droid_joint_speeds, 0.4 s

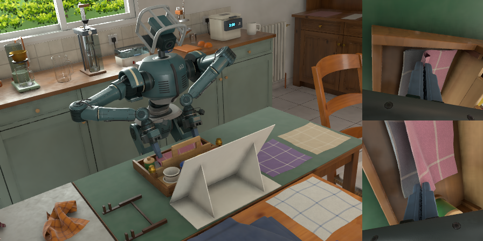R joints 66 77 -77 132 -121 69 -32, 411 -283 53, 44 6 -90, 90 0 44, 2. L joints 113 -3 -120 106 -103 59 24, 414 -68 53, 43 -6 -90, 90 1 43, 2. Torso joints 302. Base. Camera 1785 -967 901, -78 47 -41, 54 83 -9

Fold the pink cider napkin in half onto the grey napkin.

[-0.09, 0.05, -0.06, 0.06, -0.13, -0.08, 0.07, 1.00, -0.02, -0.07, -0.07, 0.05, -0.08, -0.04, 0.16, 1.00, -0.001, 0.000, 0.000, 0.000]
